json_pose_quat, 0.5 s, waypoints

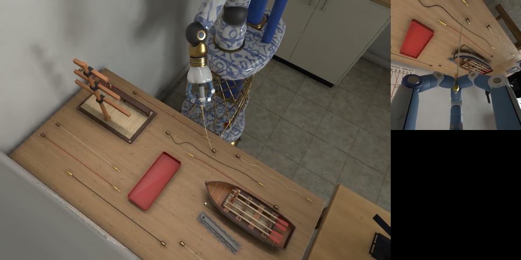R 537 136 297, 40 41 -82, -24 91 34, 3, tips 0 -10 133, 8 5 134, -7 5 133. Base. Camera 1043 387 1152, -42 -22 -88, -55 83 6
{"arm": {"position": [0.537, 0.136, 0.297], "rotation": [0.225, -0.079, 0.951, 0.197], "gripper": 0.003, "thumb": [0.000, -0.010, 0.133], "index": [0.008, 0.005, 0.134], "middle": [-0.007, 0.005, 0.133]}, "base": [0.000, 0.000, 0.000]}

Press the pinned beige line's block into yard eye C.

{"arm": {"position": [0.537, 0.020, 0.300], "rotation": [0.224, -0.079, 0.951, 0.195], "gripper": 0.010, "thumb": [0.000, 0.007, 0.120], "index": [-0.013, -0.008, 0.112], "middle": [0.014, -0.008, 0.112]}, "base": [0.000, -0.001, 0.000]}
